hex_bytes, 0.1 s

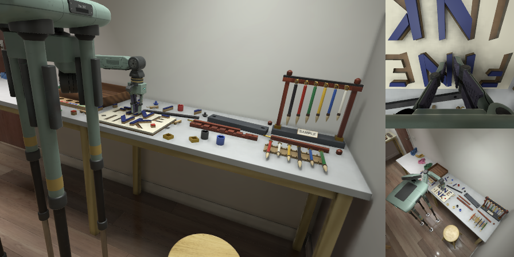R -271 392 1243, 0 100 0, -93 0 38, 18. Base. Camera 1243, 3 36 93, 100 -8 0

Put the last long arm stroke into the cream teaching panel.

77A84D74C800800800C07800800800
